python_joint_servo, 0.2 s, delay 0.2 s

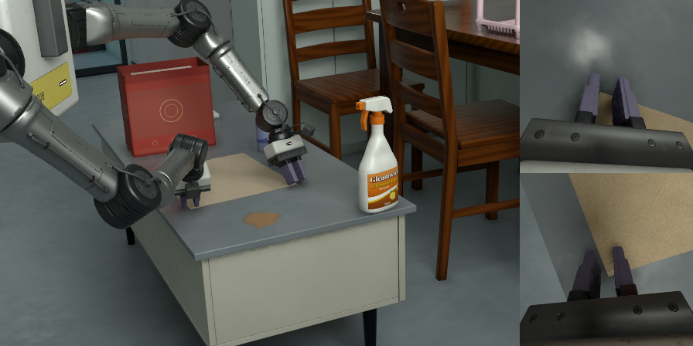R joints 36 -15 -83 73 -132 65 -30, 275 299 21, -17 47 -86, 93 35 1, 19. L joints 83 57 -136 78 -31 18 -72, 530 438 21, 35 -36 -86, -71 -70 0, 19. Torso joints 60. Base. Camera 703 -1496 714, -13 94 -33, 99 11 -7
right.servo_j([0.624, -0.269, -1.449, 1.265, -2.301, 1.143, -0.531])
right.gripper.move(0.019)
left.servo_j([1.451, 0.990, -2.368, 1.356, -0.540, 0.312, -1.258])
left.gripper.move(0.019)
torso.move(0.060)
base.move(0.000, 0.000, 0.000)

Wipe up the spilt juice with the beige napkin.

right.servo_j([0.629, -0.275, -1.445, 1.246, -2.291, 1.139, -0.545])
right.gripper.move(0.013)
left.servo_j([1.433, 1.005, -2.340, 1.384, -0.627, 0.296, -1.189])
left.gripper.move(0.013)
torso.move(0.059)
